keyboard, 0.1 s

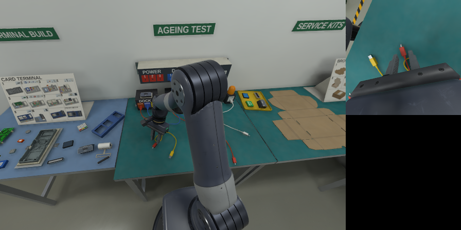R -94 610 385, -18 94 -29, -84 1 55, 29. Base. Head -6 47. Camera 654, 0 73 68, 100 0 0

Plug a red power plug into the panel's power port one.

> a1 f3 s2
